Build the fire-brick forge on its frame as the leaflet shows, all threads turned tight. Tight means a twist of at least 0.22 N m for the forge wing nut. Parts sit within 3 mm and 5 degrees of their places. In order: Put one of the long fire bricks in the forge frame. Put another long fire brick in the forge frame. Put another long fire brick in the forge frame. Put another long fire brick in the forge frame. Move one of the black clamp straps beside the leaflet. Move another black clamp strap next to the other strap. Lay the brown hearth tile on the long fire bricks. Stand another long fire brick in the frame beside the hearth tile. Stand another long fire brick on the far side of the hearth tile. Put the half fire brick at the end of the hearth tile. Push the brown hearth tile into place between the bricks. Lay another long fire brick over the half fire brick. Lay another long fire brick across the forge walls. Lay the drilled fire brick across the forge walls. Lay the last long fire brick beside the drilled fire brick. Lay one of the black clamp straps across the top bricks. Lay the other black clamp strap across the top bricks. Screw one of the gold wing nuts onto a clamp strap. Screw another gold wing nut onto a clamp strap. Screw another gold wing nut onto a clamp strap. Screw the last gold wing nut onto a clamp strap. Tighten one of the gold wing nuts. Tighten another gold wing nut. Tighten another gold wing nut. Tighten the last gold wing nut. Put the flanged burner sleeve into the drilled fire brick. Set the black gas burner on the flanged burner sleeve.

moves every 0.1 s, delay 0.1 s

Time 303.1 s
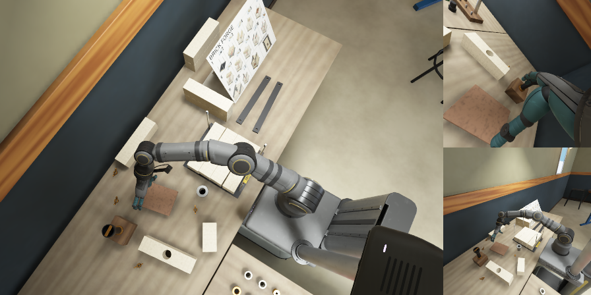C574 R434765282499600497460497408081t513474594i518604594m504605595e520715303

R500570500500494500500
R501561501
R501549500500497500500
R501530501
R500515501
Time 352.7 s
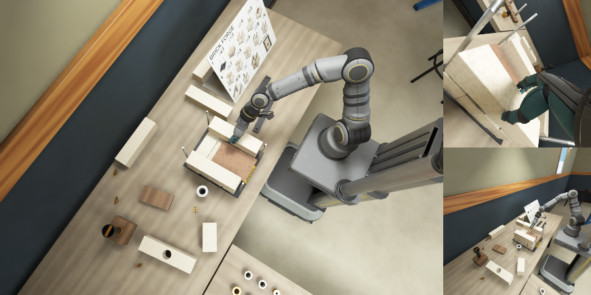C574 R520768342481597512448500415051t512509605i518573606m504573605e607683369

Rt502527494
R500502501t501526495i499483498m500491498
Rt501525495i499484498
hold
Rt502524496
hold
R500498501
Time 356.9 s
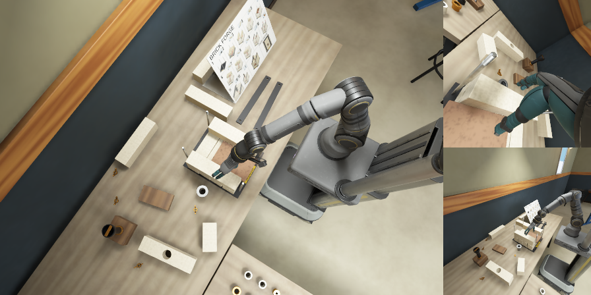C574 R508760301494599509418500443081t513489603i518589604m503590605e597677339

R483507428495521498500
R483509429495520498500
R483510429495520499500
R483512429494520499500
R483514430494520499500
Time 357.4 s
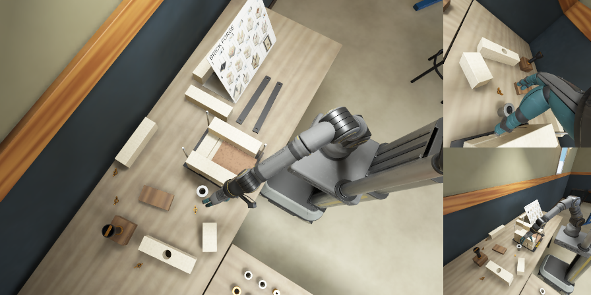C574 R501763272500600503405501468081t513489603i518589604m503590605e587684319

R484518431494520500500
R485525435494519500500
R488537447495515500500
R492547463496511500500
R496550480
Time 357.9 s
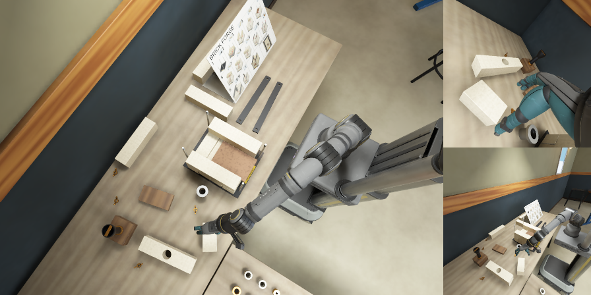C574 R494770246500600495400500494081t513489603i518589604m503590605e580703299

R499544492
R500530498
hold
hold
hold
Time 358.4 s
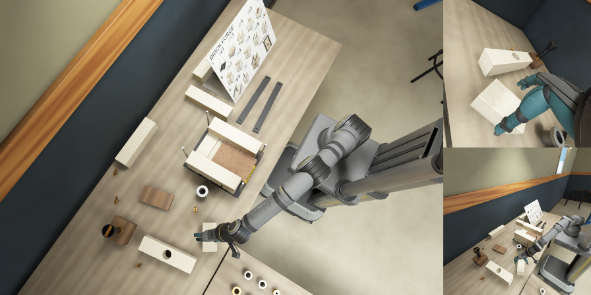C574 R493786240500600493400500499081t513489603i518589604m503590605e578715293

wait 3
R500499502
hold
hold
R500499502
hold
hold
R500500501i500501499m500499500
R500505501t500505501i500496501m500493500
R500511501t500511501i500491501m500488500
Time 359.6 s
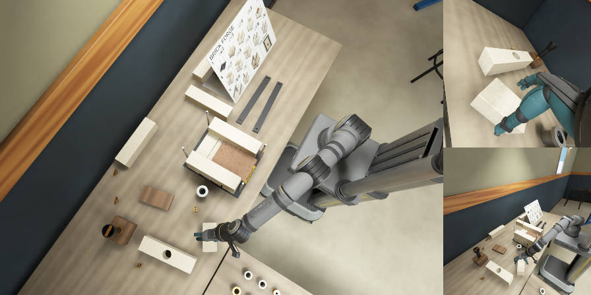C574 R493786240500600493400500499081t513489603i518589604m503589605e578715293

R500514501t500512501i500492501m500487500
R500513501t500514500i500490500m500488500
R500509501t499513500i500488500m500489500
Rt499506500i500488500m500495500
Rt500501500i500494500m500501500
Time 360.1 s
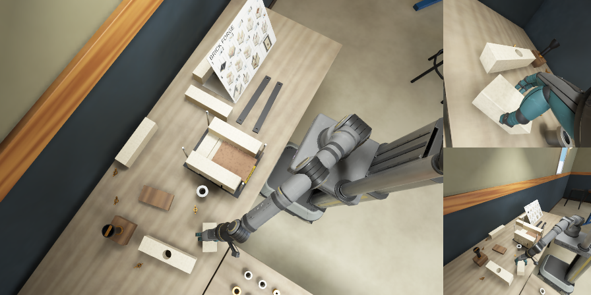C574 R493790240500600493400500499055t513506604i518575605m503573605e577717293

Rt500508500i500497500m500498500
Rt501521498i499491500m500494499
Rt502532494i499483498m500490498
Rt503533493i499481498m500489498
Ri499480497m500488498
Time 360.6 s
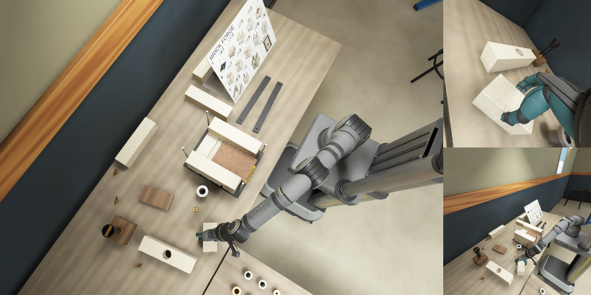C574 R493791240500600493400500499051t513508604i518572605m503572605e577718293

hold
hold
Rt502531493m501489498
Rt502529494i500481498
Rt501527495i500482499m501490499
Rt501526495i500483498
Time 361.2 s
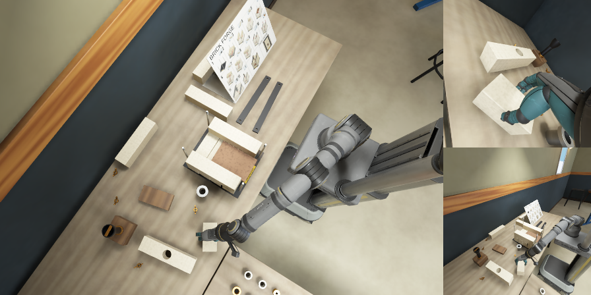C574 R493791240500600493400500499051t513508604i517572605m503572605e577718293

Rt501525496i500484499m500491499
hold
R500495501
R500485501t501526495
R500469501t502527495i499483498m500490499
R500451501t502528494i499482497m500489498
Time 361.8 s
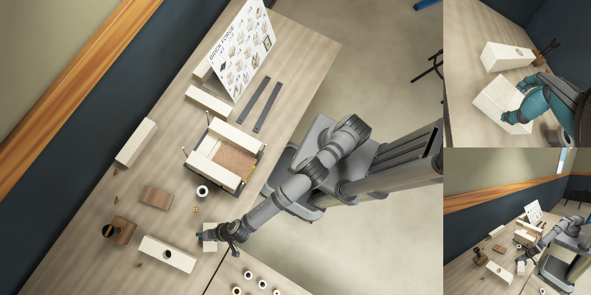C574 R493790240500600494400500499051t513508605i518572606m503572605e577717293

R500436502t502529494i500481498
R500429504499501500500
R500428513500502500500i500482498
R500434527501505500500
R500444543501507500500t502528495i499483498
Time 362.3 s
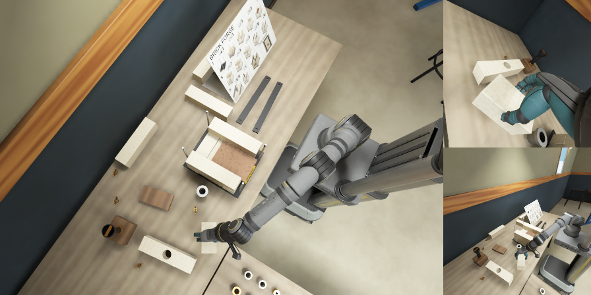C574 R493768241500600493400500500051t512508605i518572605m503572605e579707296

R500456556502509500500
R499468566502511499500
R499478571503512499500
R498485573503513499500t502527495m501490498
R498490574503513500500
